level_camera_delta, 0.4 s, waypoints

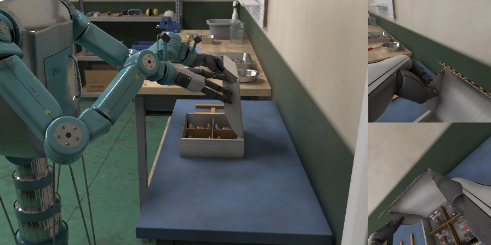R 54 293 1176, 38 18 91, 79 44 -42, 28, tips 55 104 74, 26 142 98, 4 152 104. L 140 332 1329, 69 66 -28, -40 3 -91, 0, tips 16 -41 124, 21 -56 126, 4 -52 125. Base. Camera 1400, 0 34 94, 100 1 0

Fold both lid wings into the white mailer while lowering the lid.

R466519503501499500499t500500500i500499500m500500501 L466520498499503485500t500487495i499514495m501504498 B500500500
